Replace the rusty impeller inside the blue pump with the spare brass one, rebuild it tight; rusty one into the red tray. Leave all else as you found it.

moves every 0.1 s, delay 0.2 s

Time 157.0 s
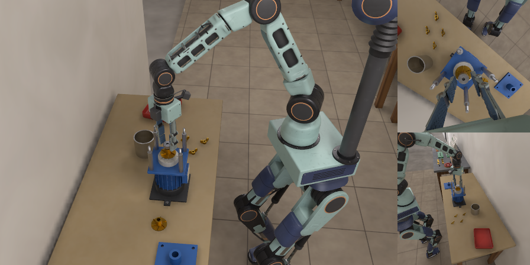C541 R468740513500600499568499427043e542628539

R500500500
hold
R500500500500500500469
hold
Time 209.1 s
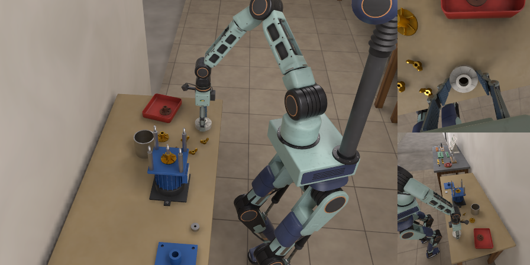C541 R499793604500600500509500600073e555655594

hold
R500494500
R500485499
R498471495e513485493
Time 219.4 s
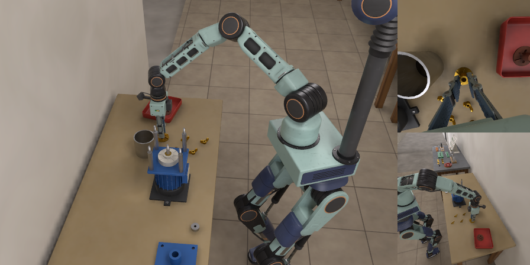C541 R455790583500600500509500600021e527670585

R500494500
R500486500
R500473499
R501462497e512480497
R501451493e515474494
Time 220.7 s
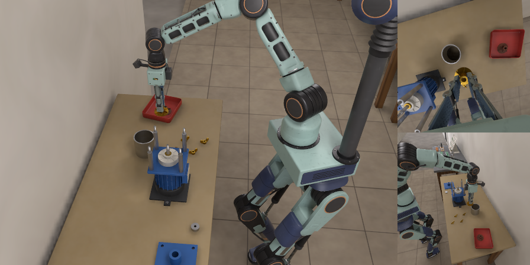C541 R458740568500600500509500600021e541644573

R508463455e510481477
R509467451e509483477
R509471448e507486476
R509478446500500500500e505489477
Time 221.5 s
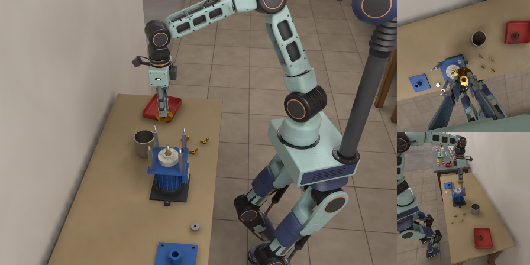C541 R466715522500600501509499600021e548628551

R503529483
R501532493
R501529498
R501521501
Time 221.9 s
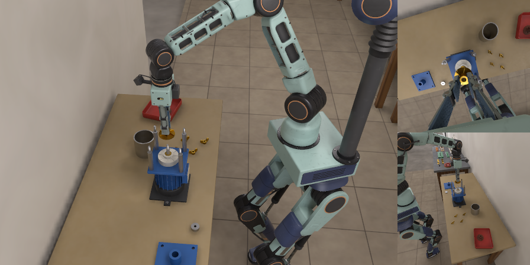C541 R468726513500600500509500600021e544630549

R500512500
R500505500
hold
hold
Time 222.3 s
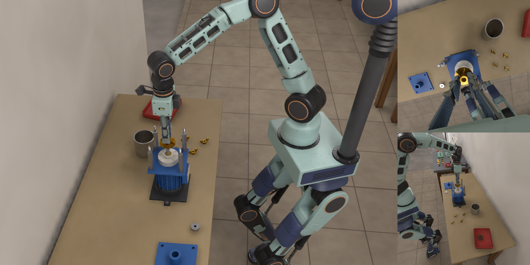C541 R468732513500600500509500600021e542631550

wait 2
R499504500
R499510500e494504505
R499517500
R500521501
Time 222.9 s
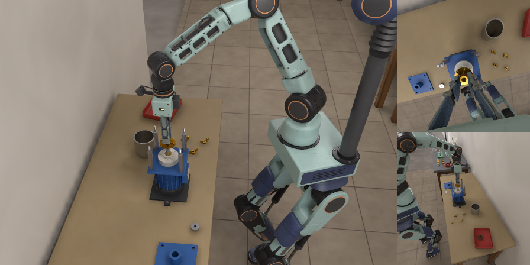C541 R468733513500600500509500600021e541631550

R501520500
R500515500
R500511500
R500508500
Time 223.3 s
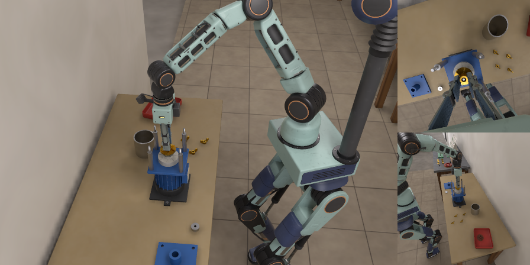C541 R468742513500600500509500600021e537634551

R500504500
hold
R500502500
hold
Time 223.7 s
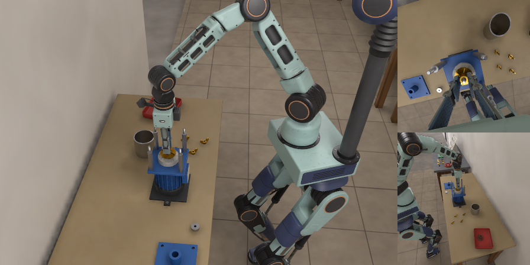C541 R468745513500600500509500600021e536635551

R500502500500500500517
hold
hold
hold
hold
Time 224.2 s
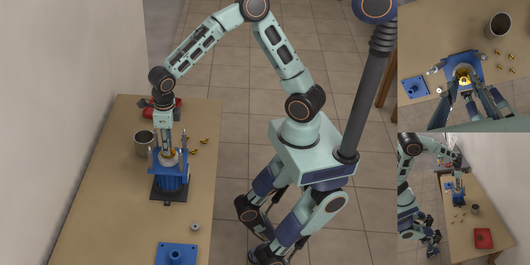C541 R468745513500600500508500600038e536635551

hold
R500494500
R500486500
R500473500
R500464500e514491498
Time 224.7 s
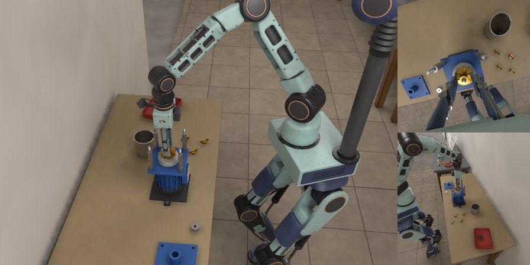C541 R468744513500600500508500600038e536635551

R501460499e514491497
R502462496500499500505e514491495
R508467484500496500500
R515473471500493499500
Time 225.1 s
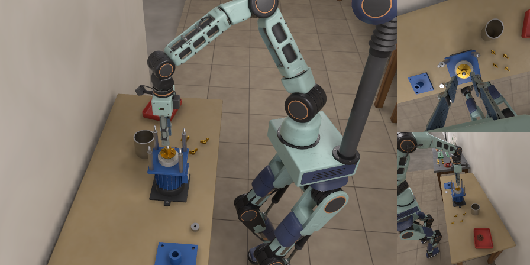C541 R468730513500600500509500600038e542630550

R521484458500486499500
R525494449500480500500e502496486
R527505446500478500500e495500488
R527514448500478500500e489503489
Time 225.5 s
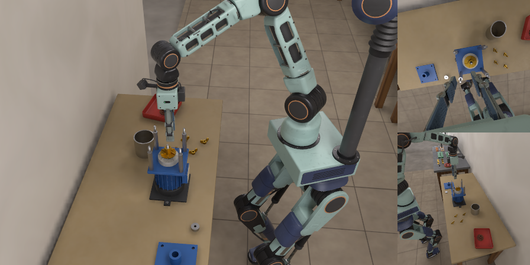C541 R474718501500600500496500600043e548627545

R524524451500477499500
R523533455500477499500
R518543463499478500500
R514550472499478500500
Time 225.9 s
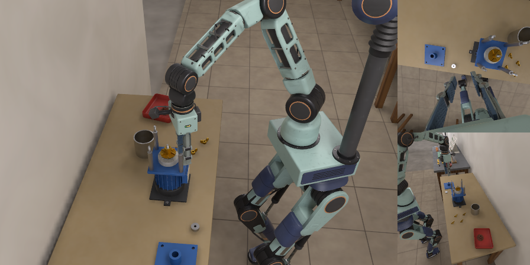C541 R485724478500600501463499593043e543628539

R509555483499477500500e466524495
R504559492499477500500
R501560498499478500500
R501560500499478500500
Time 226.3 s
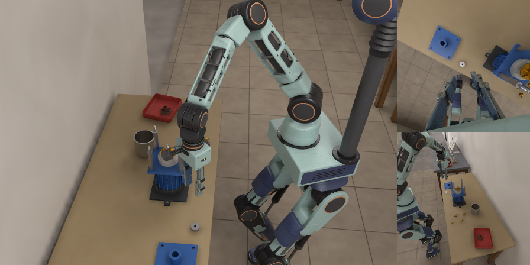C541 R492745465500600501433499574043e529636534

R500556501499481500500e471531495
R500550501499486500500e475529495
R500540501499492500500e482523492
R500531500500496500500e487517492
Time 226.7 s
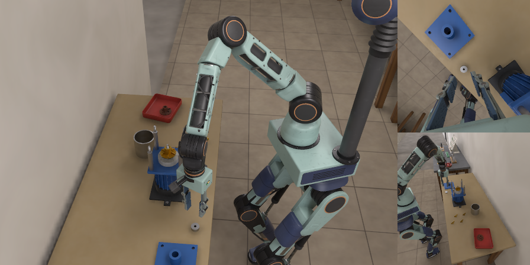C541 R493771464500600500413500550043e515649531

R499521500
R499513501500500501500
R500505500
hold
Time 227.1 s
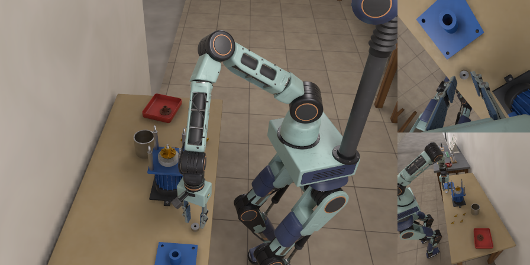C541 R492786464501600500409501542043e509657528

hold
R500500501
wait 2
R499503500
R500507500
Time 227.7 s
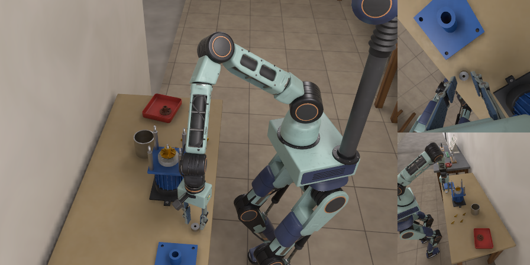C541 R493787465500600500409500542043e509658528

R500510500
R500511500
R500509500
R500506500
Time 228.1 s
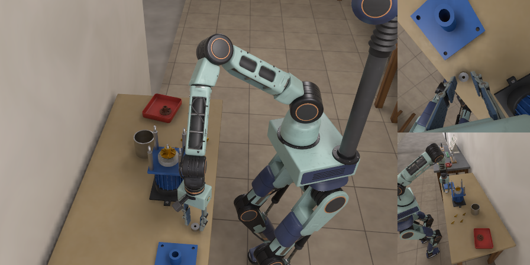C541 R492790465500600500409500542043e508659527

R500503500
hold
hold
R500500500500500500469
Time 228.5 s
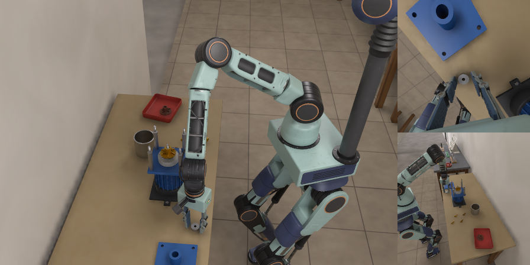C541 R492793465500600500409500542043e507661526

hold
hold
hold
hold
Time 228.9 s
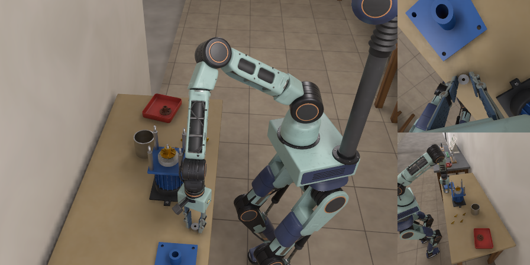C541 R492793465500600500409500542027e507661526

hold
hold
hold
R500493500
R500485500
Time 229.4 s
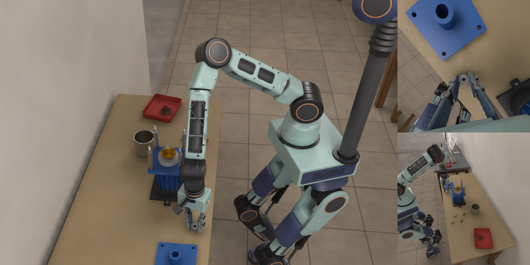C541 R492793465500600500409500542027e507661526

R500472500500497500500e509487512
R500460500500494500500e513482516
R500448501500488499500e517477519
R500442501500482499500e520477520
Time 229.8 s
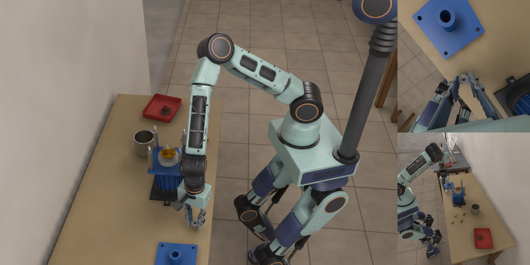C541 R492784465499600500408500539027e511655530

R498440502500479499500e520479522
R497438505501478499500e520482522
R494438510501478499500e520485523
R493441515500478499500e519488524
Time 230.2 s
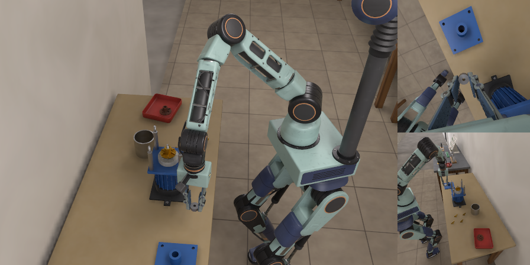C541 R492762465500600500402500518027e518647537

R489443521500477499500e517491526
R486447526500477499500e514496526
R482452533500477499500e512500527
R479460540501478500500e510504528
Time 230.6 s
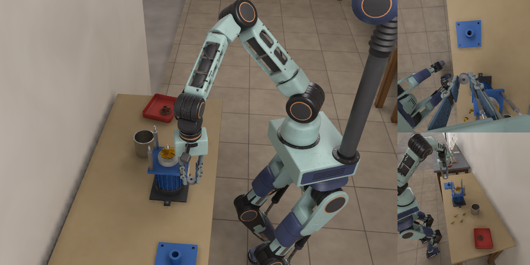C541 R488732473500600500402500479027e528641551

R476470547501478500500
R473481551501477499500
R472496552500478499500
R474510550500481500500e498522529
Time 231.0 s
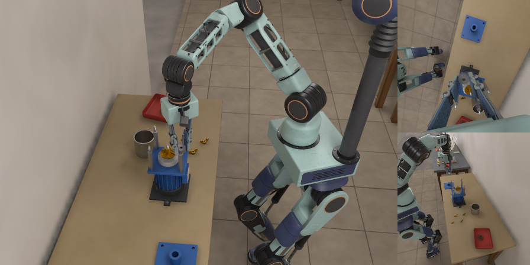C541 R480717489499600500412499452027e532642561

R480524540501487500500e496522525
R486534527501492500500e495519517
R493536512e495515511
R499531503
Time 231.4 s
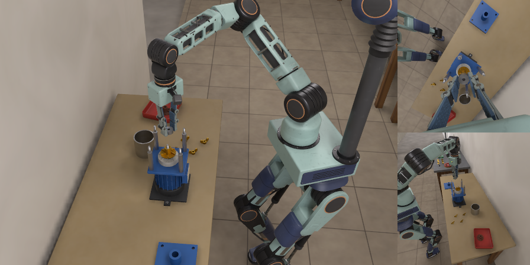C541 R470720510501600499429500430027e531651573

R500522500500500501500
R500514500
R500506500
hold
